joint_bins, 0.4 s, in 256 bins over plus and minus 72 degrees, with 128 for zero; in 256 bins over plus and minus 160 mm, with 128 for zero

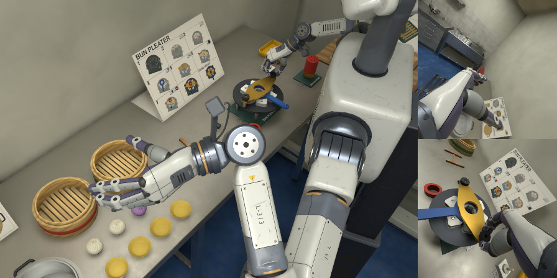R joints -58 67 30 91 112 -34 -59, 334 -564 134, 0 0 -100, 93 38 -1, 22, tips 15 27 124, 24 63 125, 6 65 125, -10 41 57, -21 41 52. L joints -2 74 46 140 36 -96 135, 438 475 667, 98 -4 -22, -3 -100 4, 96, tips 15 12 123, 21 -106 124, 4 -106 125, -13 -107 122, -28 -104 102. Torso joints 888. Base. Camera 158 839 1220, 20 -64 -74, -94 -35 4

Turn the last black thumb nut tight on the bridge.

122 124 131 142 64 140 216 18 128 132 127 128 127 128 128 126 128 128 130 127 128 129 127 128 128 128 128 128 128 127 255 128 128 128 128 128 128 128 128 128 128 128 128 128 128 128 128 128 128 128
